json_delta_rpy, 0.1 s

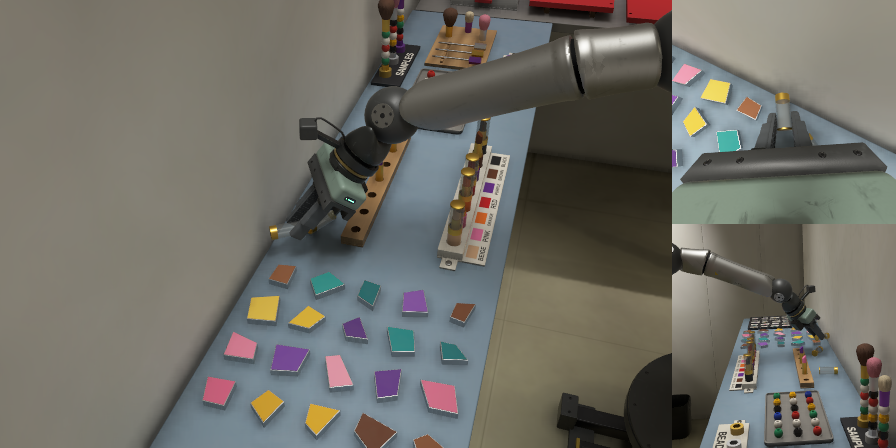R 819 302 50, 57 29 -77, 52 -85 6, 20. Base. Camera 500 1000 689, 26 -72 -64, -95 -32 -3

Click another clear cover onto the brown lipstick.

{"arm": {"position": {"x": -16.6, "y": -19.7, "z": 8.8}, "rotation": {"roll": -7.8, "pitch": -2.2, "yaw": 5.6}, "grip": 0.00}}
